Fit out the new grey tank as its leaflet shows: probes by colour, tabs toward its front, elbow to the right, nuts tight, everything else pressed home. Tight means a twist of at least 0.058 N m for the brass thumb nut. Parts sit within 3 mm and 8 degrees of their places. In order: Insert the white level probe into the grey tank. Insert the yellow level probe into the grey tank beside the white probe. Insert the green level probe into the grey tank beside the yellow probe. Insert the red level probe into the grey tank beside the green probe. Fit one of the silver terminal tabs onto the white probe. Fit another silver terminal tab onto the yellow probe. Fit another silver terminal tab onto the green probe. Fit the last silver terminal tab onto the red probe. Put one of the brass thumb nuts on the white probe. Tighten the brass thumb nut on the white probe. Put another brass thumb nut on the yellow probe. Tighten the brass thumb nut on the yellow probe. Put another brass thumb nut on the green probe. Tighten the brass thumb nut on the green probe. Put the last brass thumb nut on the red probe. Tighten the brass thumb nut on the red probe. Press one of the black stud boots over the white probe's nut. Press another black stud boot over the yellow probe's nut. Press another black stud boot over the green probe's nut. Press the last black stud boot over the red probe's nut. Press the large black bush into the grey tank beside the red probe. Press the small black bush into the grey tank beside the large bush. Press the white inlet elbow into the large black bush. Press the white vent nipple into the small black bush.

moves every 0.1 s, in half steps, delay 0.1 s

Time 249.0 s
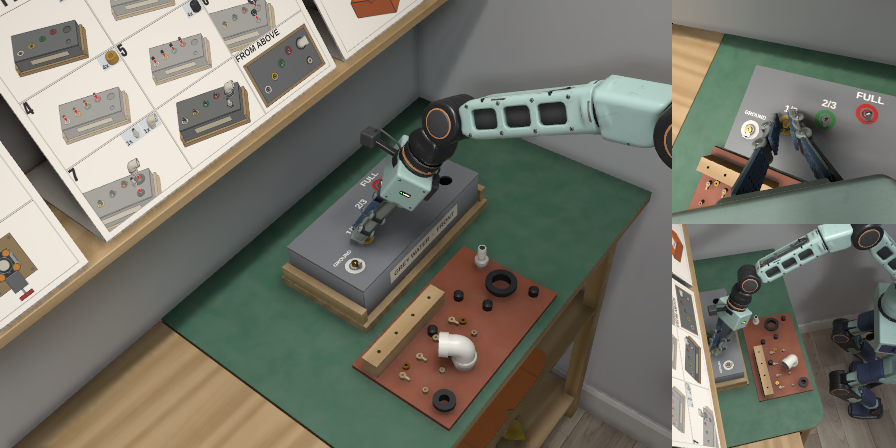C545 R486736482447585506511500599017e589649426

hold
hold
hold
hold
R500500500500498500500
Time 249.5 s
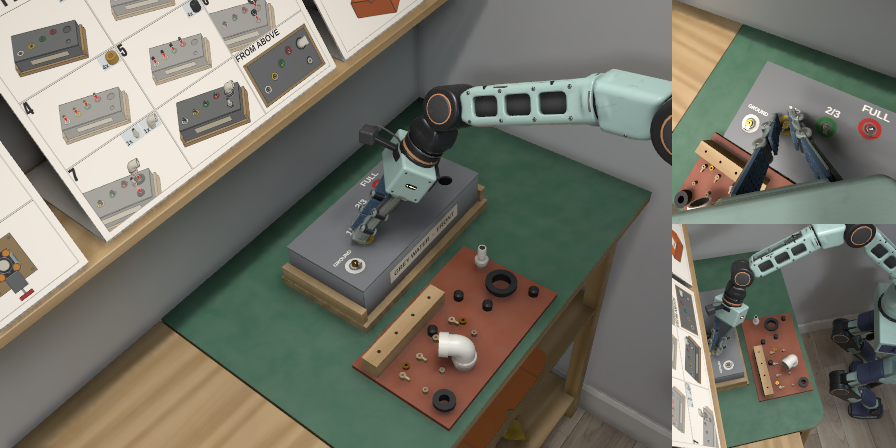C545 R486736481446584499499501600017e590651430

R500500500500502500484
R501500502500514500500
R500500500500530500500
R500500500500552500500
R500500500499570498500
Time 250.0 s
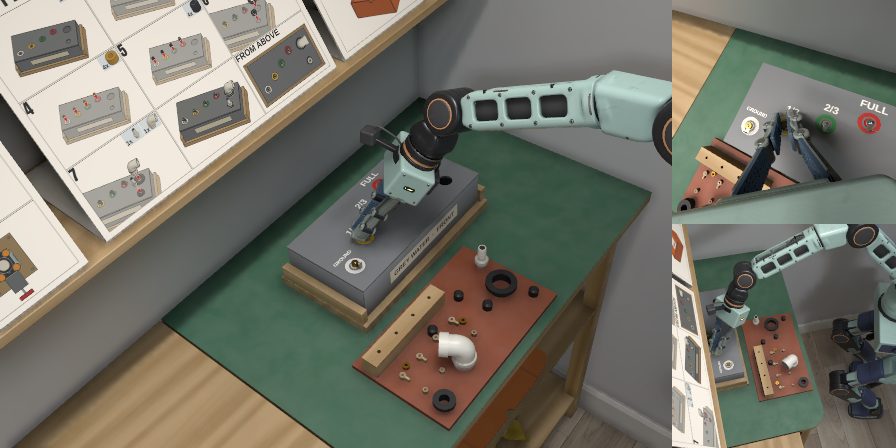C545 R486736481447584505509501600011e590649427

R500502500499580498500
R501502502500582500500
R503502501500584500500
R503502501497588499500
R500500500500588500500
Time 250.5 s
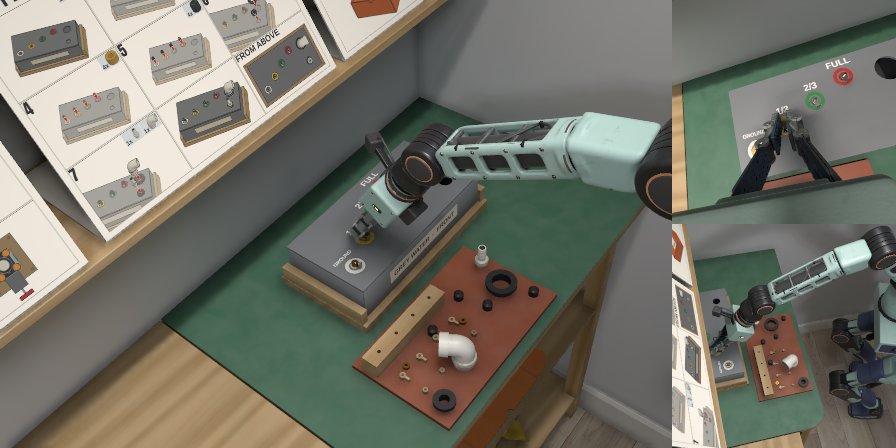C545 R486737481464585538573501568010e576646403

R500500500502582499500
R500500500502568499500
R500498500500550500500
R500500500501524502510
R500500500501494502506
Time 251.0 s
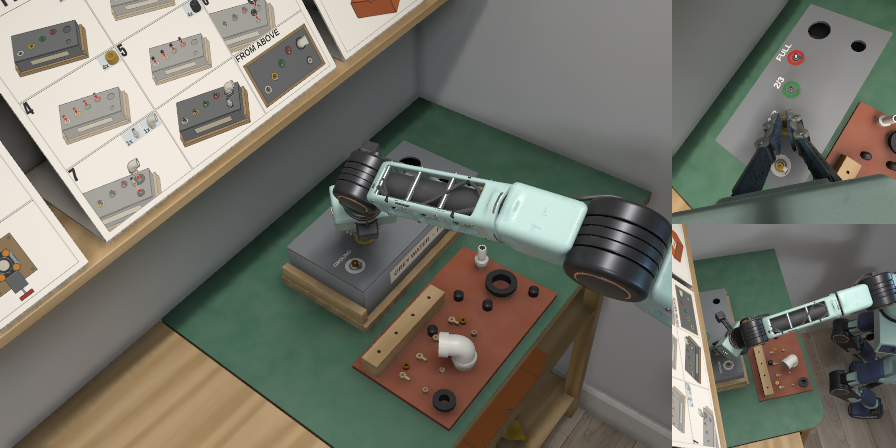C545 R487737482498585552600499506010e557661392

R500500500500468500500
R502500499500444500500
R502500499498426501500
R502500499498416501500
R500502500498410501500
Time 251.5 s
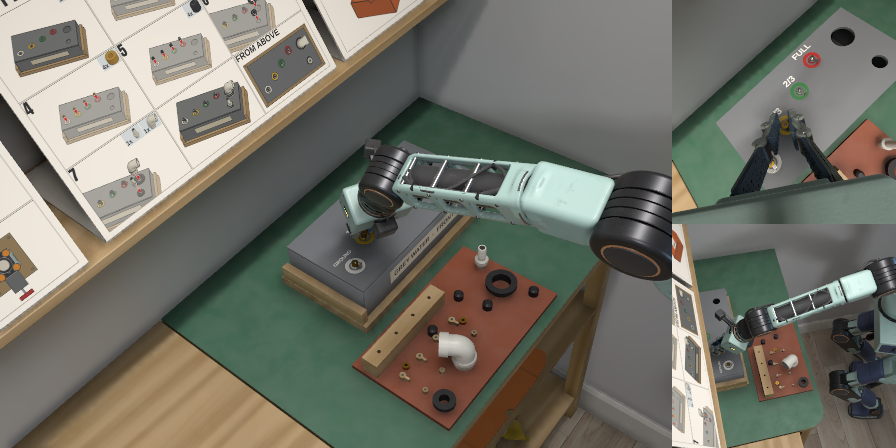C545 R486737481479585548592500540017e566651395

R499500498498412501500
R498498501498414501500
R498496501498418501500
R500496500499420503500
R499498498499434503500e528530573
